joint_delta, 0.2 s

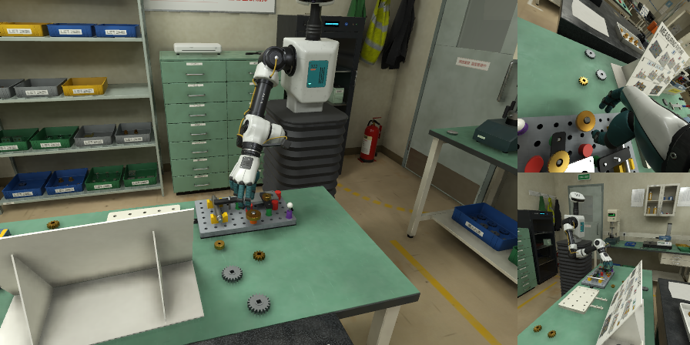R joints 21 22 99 2 -87 32, 518 -401 100, -1 0 -100, 84 -54 -1, 44, tips 15 17 124, 24 76 125, 6 76 125, -10 41 65, -21 38 58. Torso joints 352. Base. Camera 1343 -609 624, -86 25 -45, 26 96 3

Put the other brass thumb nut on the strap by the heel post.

R551555380597594414501t500500500i500500500m500500500r500499501l500501501 B500500500
